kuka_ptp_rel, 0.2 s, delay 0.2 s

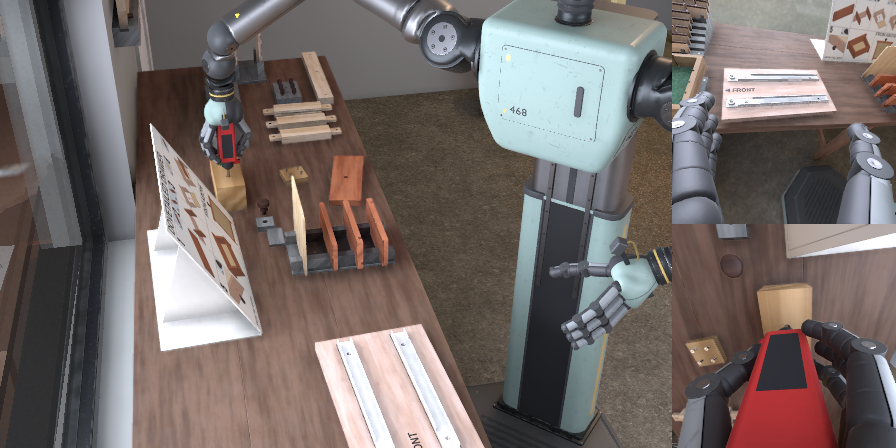R joints 28 112 -75 79 -48 27 113, 178 -778 139, 0 0 -100, 74 -68 0, 48, tips 0 -27 145, 23 26 147, 0 39 146, -23 29 146. L joints -16 47 23 138 -67 3 157, 418 185 250, 46 -75 -48, -81 -57 12, 126, tips 0 76 145, 23 -74 147, 0 -74 147, -23 -74 147. Torso joints 784. Base. Camera 1622 575 1204, -68 -49 -55, -57 82 -2

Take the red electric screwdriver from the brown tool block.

R: GRIP(22.0)
R: SET_thumb({thumb_x 0.0, thumb_y -1.8, thumb_z 1.9})
R: SET_index({index_x 0.0, index_y -2.0, index_z -0.3})
R: SET_middle({middle_x 0.0, middle_y 4.2, middle_z 1.4})
R: SET_ring({ring_x 0.0, ring_y -1.1, ring_z -0.2})
